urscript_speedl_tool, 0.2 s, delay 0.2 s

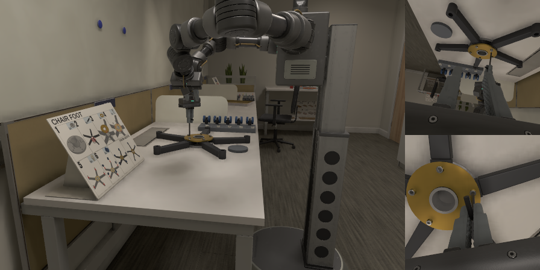R -66 286 1502, 0 100 -1, -79 -1 -62, 5. L -41 123 1140, 17 71 69, -97 0 24, 30. Base. Camera 429, 0 24 97, 100 0 0

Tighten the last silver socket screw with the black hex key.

speedl(in_tool([-0.002, 0.001, 0.013, 0.00, 0.00, 0.00]), a=5) # right
rq_move(255) # right
speedl(in_tool([0.000, 0.000, 0.000, 0.00, 0.00, 0.00]), a=5) # left
rq_move(186) # left
set_base([0.000, 0.000, 0.00])
